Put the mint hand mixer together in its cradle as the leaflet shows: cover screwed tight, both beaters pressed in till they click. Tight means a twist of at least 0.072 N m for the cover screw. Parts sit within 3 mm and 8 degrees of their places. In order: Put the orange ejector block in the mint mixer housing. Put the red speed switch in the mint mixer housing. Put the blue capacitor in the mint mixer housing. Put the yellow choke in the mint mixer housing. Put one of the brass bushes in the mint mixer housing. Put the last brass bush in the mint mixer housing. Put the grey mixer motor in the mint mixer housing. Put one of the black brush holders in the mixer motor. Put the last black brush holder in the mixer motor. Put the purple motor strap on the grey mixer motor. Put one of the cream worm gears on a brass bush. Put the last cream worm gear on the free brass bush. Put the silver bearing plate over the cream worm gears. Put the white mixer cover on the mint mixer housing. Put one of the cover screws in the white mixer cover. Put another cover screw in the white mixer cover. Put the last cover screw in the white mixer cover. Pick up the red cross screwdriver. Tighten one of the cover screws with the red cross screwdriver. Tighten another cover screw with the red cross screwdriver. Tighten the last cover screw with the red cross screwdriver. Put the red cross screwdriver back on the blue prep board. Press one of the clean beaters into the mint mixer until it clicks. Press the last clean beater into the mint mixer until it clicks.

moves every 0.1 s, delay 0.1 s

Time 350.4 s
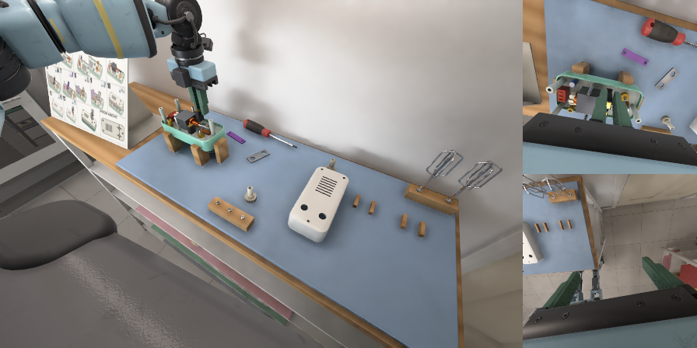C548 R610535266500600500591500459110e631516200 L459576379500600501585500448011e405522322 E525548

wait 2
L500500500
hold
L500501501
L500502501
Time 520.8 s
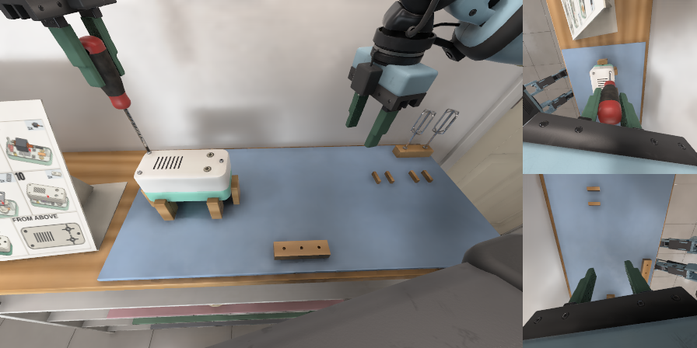C548 R545558330500600500527500404052e614521301 L441532332501600500546499589031e411490261 E485548

L500506501501558500500
L500506501501558499500
L500506502500559499500e493511504
L500506502500559499500e494510504
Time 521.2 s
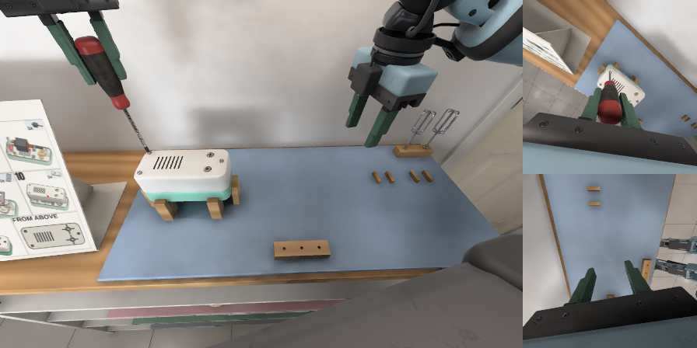C548 R545558330500600500527500404052e614521301 L441532331500600500597500524031e409494263 E485548

L501506502500559499500e493511504
L501506501500559499500e492512504
L501506501500559498500e492512504
L500506501500559498500e492512504
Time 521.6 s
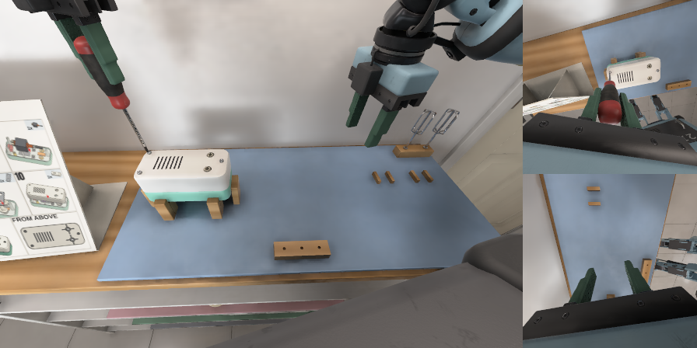C548 R545558330500600500527500404052e614521301 L441532331499600500581501442031e407497265 E485548

L500506501500559498500e493511504
L501506501499558499500e495511505
L501506501499558499500e495511504
L501506501499559499500e495511504
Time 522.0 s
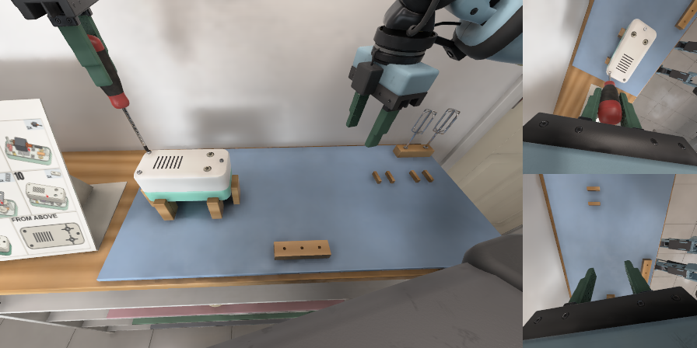C548 R545558330500600500527500404052e614521301 L441532332499600501509501400031e406501267 E485548

L500506501499559499500e495511503
L500506501499559499500
L500506501499559499500
L500506501499559499500
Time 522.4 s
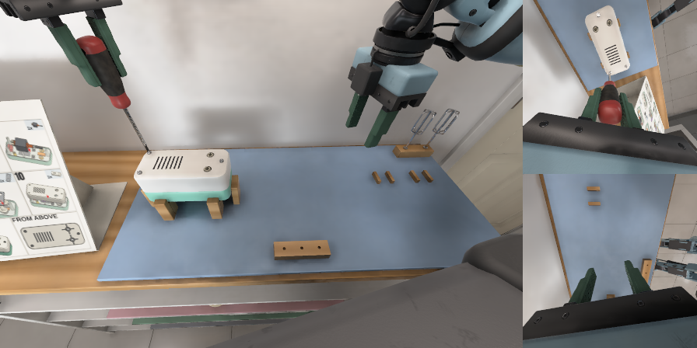C548 R545558330500600500527500404052e614521301 L441532332499600501430500429031e405504268 E485548

L500506501499558499500
L500506500500557499500e496508503
L500506500500540499500
L500506501499517499500
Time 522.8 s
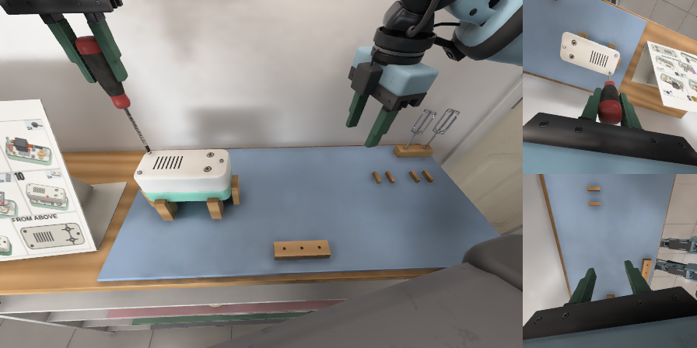C548 R545558330500600500527500404052e614521301 L441532331500600502400500503031e404506269 E485548

hold
hold
L501499501499498499500
L500493501499493499500
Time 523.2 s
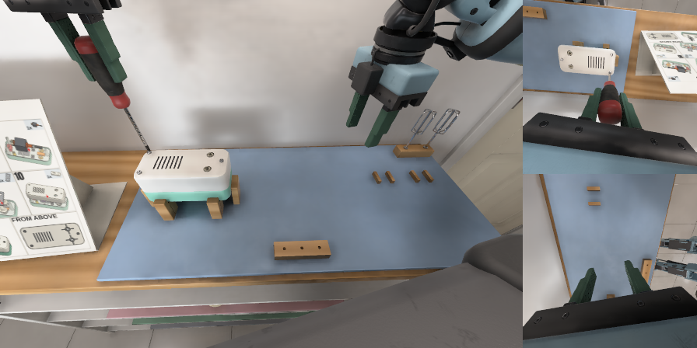C548 R545558330500600500527500404052e614521301 L441532332500600501400500510031e405506270 E485548

L500492500500474499500e504486494
L500495499500454500500e503484492
L500498499500445500500e503488495
L500500501500444500500
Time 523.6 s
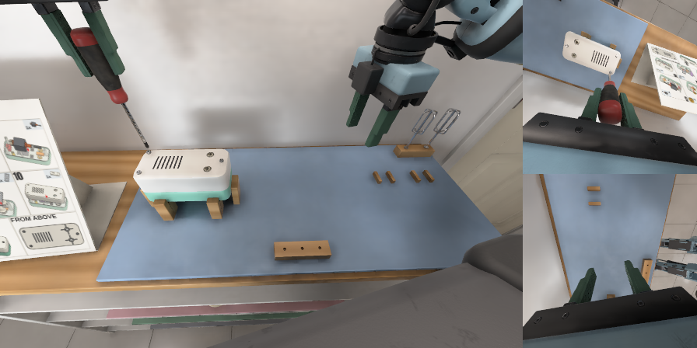C548 R545558330500600500527500404052e614521301 L441530331501600501407501462031e406501267 E485548

L499501501499443500500
L499499500500443500500
L500499499500443500500e503490495
L500500499500443500500
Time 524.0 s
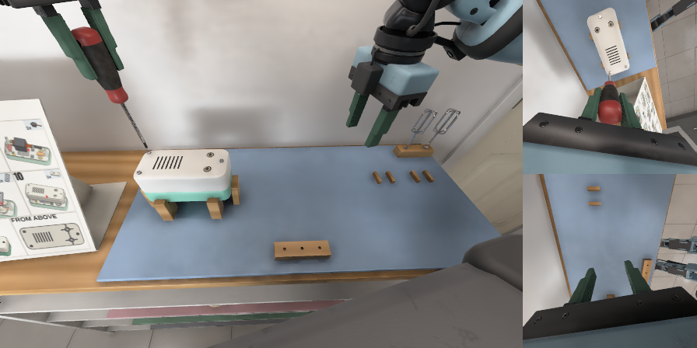C548 R545558330500600500527500404052e614520300 L441530331500600500467501405031e407498266 E485548

L500500500500445500500
L500501501500447499500
L500500500500447499500
L500499500499445500500
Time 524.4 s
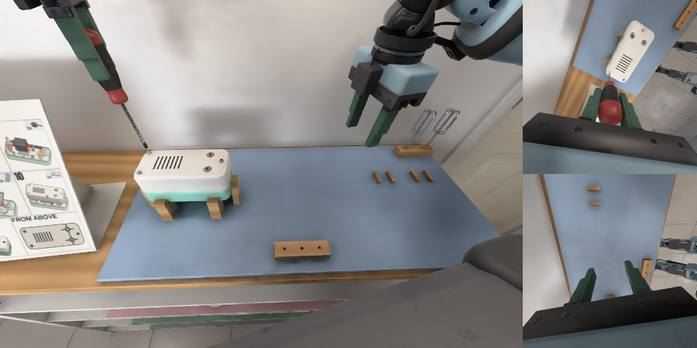C548 R545558330500600500527500404052e614521300 L441530332501600500547500412031e408496264 E485548

L500499500499443500500
L500500500499443500500
L500500499499443500500
L500500500500443500500e506489494
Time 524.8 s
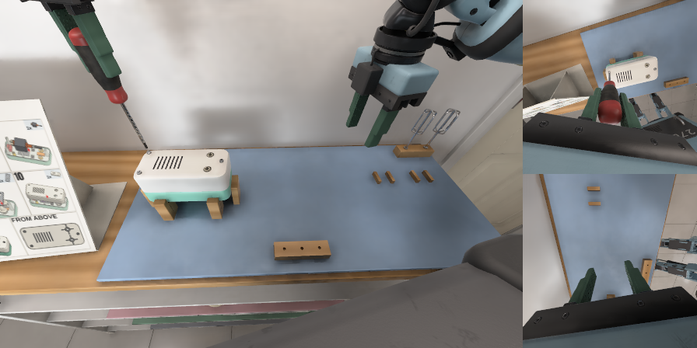C548 R545558330500600500527500404052e614521300 L441530331501600499597499477031e410493263 E485548

L500500500500443501500
L500500500499443500500
L500500500499443500500
L499499500500443500500e509489494
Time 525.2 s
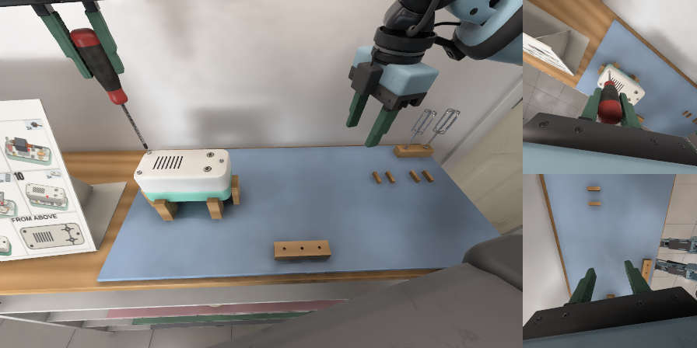C548 R545558330500600500527500404052e614521301 L441530331502600500581499559031e413489261 E485548

L500499500500443500500
L500500500500444500500
L500505500499463500500
L500512500e493505502
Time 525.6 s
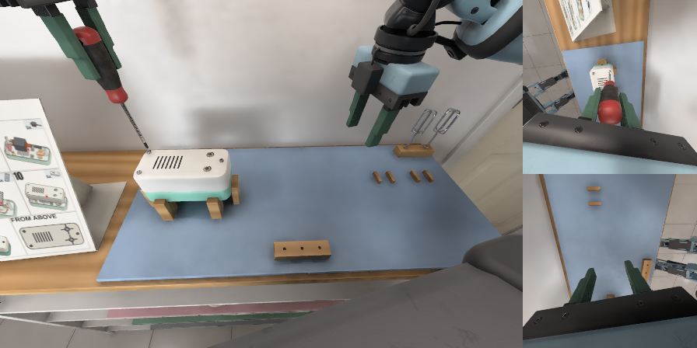C548 R545557330500600500527500404052e614520300 L441530331501600501513499599031e416485259 E485548

L500511500500516500500e480518508
L500506500500542500500e482520510
L499506501500555500500
L499506501500558500500
